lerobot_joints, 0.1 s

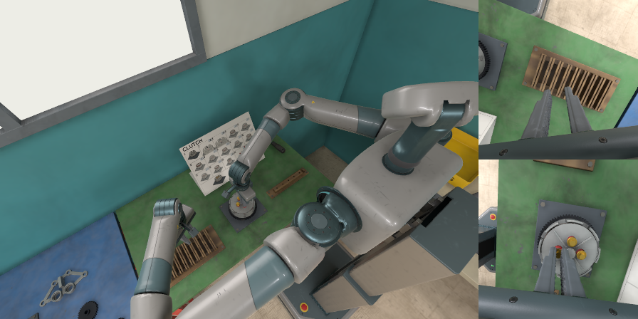R joints 89 -19 -110 88 90 -70 -163, 404 247 115, 0 0 -100, 100 1 0, 9. L joints 92 94 -101 125 -95 83 -120, 380 527 198, 1 0 -100, -48 88 0, 25. Torso joints 813. Base. Camera -1 473 1065, 53 -30 -80, -57 -82 -8
{"right_j1.pos": 88.9, "right_j2.pos": -19.2, "right_j3.pos": -110.0, "right_j4.pos": 87.7, "right_j5.pos": 89.8, "right_j6.pos": -70.2, "right_j7.pos": -163.2, "right_grip.pos": 7, "left_j1.pos": 92.4, "left_j2.pos": 94.0, "left_j3.pos": -100.7, "left_j4.pos": 125.2, "left_j5.pos": -95.5, "left_j6.pos": 82.9, "left_j7.pos": -119.6, "left_grip.pos": 19, "t1.pos": 812.6, "forward.pos": 0.0, "left.pos": 0.0, "turn_left.pos": 0.0}

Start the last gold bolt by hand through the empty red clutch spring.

{"right_j1.pos": 88.4, "right_j2.pos": -19.3, "right_j3.pos": -110.4, "right_j4.pos": 87.3, "right_j5.pos": 89.3, "right_j6.pos": -69.9, "right_j7.pos": -163.3, "right_grip.pos": 0, "left_j1.pos": 92.4, "left_j2.pos": 94.0, "left_j3.pos": -100.7, "left_j4.pos": 125.2, "left_j5.pos": -95.5, "left_j6.pos": 82.9, "left_j7.pos": -119.6, "left_grip.pos": 19, "t1.pos": 812.6, "forward.pos": 0.1, "left.pos": 0.0, "turn_left.pos": 0.0}
